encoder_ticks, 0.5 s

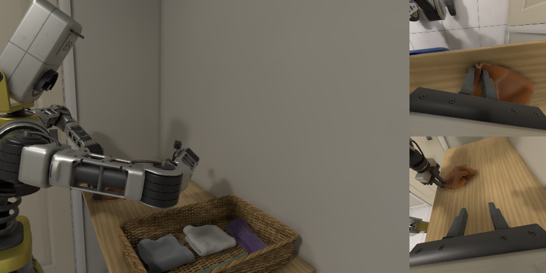R joints 79 39 -88 91 -56 45 -56, 485 -11 158, 3 82 -57, 100 -3 0, 45. L joints 91 66 -123 133 61 -73 52, 295 274 15, 5 14 -99, 36 92 15, 16. Torso joints 447. Base. Camera 53 -903 532, 55 81 -21, 83 -55 4
2948,2495,1044,3087,1415,2557,1408,45,3082,2802,644,3565,2741,1214,2643,16,447,0,0,2048

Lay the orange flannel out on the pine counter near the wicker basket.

2949,2494,1043,3086,1415,2558,1409,45,3077,2785,639,3567,2714,1186,2670,9,447,0,0,2048
